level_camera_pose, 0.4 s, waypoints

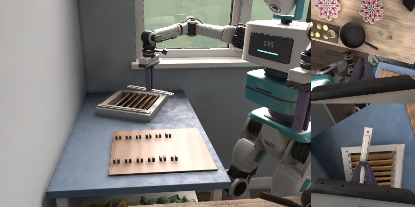R -30 469 1379, 1 100 0, -51 0 -86, 15. L 403 350 695, 0 100 0, -89 0 -46, 13. Base. Camera 572, 0 38 93, 100 0 0
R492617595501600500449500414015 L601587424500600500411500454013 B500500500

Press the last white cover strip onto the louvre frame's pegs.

R482618615500600500466500406000
